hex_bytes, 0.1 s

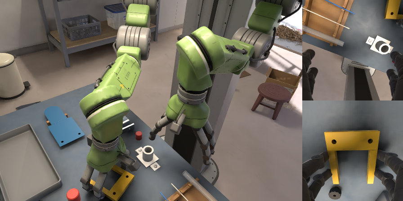R -88 534 337, -5 100 5, -50 1 -86, 77, tips 19 -46 147, 18 47 147, -18 47 147, -18 -46 147. L 100 434 375, 0 100 0, -88 0 48, 126, tips 18 74 147, 18 -74 147, -18 -74 147, -18 74 147. Base. Camera 1377, 3 62 78, 100 -5 0

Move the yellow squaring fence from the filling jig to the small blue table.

7FE80481680380880081A800800800800800800800800800800800800800800800800800800000800800800800800800800800800800800800800800800
